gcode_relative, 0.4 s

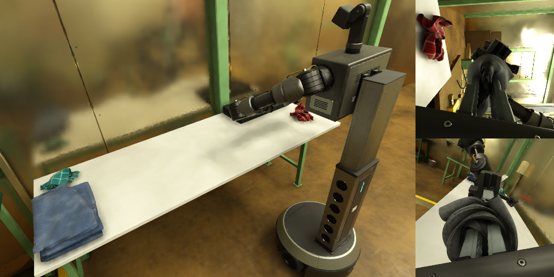R 473 -80 246, 4 100 -5, 78 0 62, 9. L 478 -45 245, -3 -100 -5, -27 -4 96, 17. Base. Camera -567 1183 964, 72 -43 -54, -55 -83 -7

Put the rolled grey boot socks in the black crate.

T1 G91 G1 X-0.9 Y-7.4 Z-0.1 A-0.2 B-0.6 C0.0 S9.8
T2 G91 G1 X0.0 Y0.0 Z0.0 A0.0 B0.0 C0.0 S11.8
